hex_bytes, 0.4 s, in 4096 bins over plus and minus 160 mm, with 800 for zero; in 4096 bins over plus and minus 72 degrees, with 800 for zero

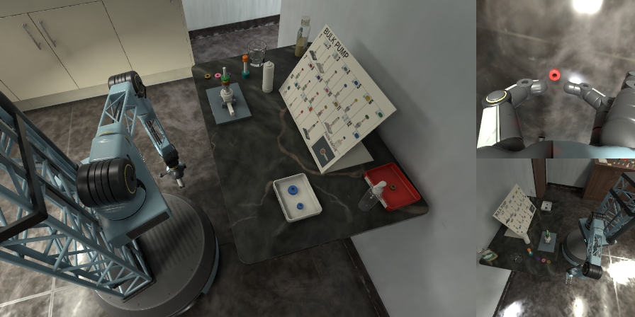R -427 1508 840, 1 100 1, -39 0 92, 27, tips 0 -26 158, 30 125 157, 0 24 160, -30 122 159. Camera 1551, -3 83 55, 100 4 0

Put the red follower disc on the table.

8197F599E800800800D1E800800800800800800800800800800800800
